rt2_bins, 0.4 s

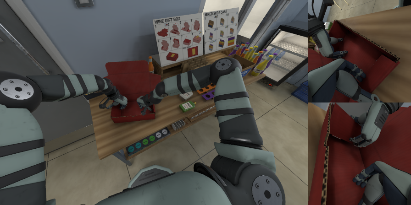R 522 -54 814, 3 2 -100, 86 52 4, 50, tips -10 -21 93, 17 41 105, 4 42 104, -10 46 102. L 542 81 842, 20 39 -90, 9 90 42, 62, tips 28 28 92, 18 -46 105, 3 -47 105, -11 -46 102. Base. Camera 123 -21 1367, 59 -17 -79, -28 -96 0

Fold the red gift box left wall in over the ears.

0 128 127 128 128 128 128 80 128 128 128 126 128 128 128 128 128 128 128 128 129 134 127 182 105 135 79 117 127 131 127 128 129 128 129 128 128 128 128 128 128 128
